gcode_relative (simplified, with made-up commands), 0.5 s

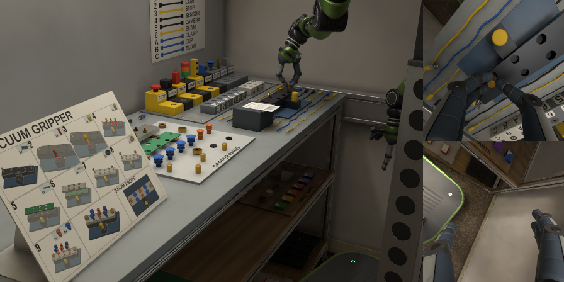R 147 -237 720, 44 -24 -87, 64 -60 49, 126, tips 0 -75 146, 12 74 147, -12 74 147. L 510 -107 953, -4 -4 -100, 51 86 -5, 4, tips 0 11 146, 12 -8 146, -12 -12 147. Base. Camera -642 1526 1440, 65 -67 -35, -71 -70 1

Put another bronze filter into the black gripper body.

T1 G91 G1 X-0.1 Y0.3 Z0.1
T2 G91 G1 X-0.4 Y0.1 Z0.2 A-0.1 B-0.1 C-0.1 S0.0
